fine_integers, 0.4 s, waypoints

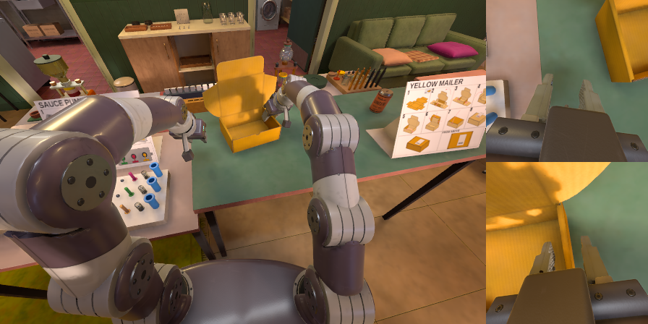R 699 -126 59, 50 21 -84, 39 -92 0, 40. L 506 147 107, 53 -2 -85, -3 -100 1, 40. Base. Head 0 49. Camera 36 -16 528, 65 1 -76, 0 -100 -1
69913,-12611,5929,-28487,-5844,-8444,4023,50621,14736,10685,30010,-401,8661,4022,0,0,0,4,8495

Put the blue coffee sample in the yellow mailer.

68825,-13746,10207,-28780,-5081,-8218,4023,50642,14726,10657,30014,-396,8669,4022,-9,-7,-1,1,8495
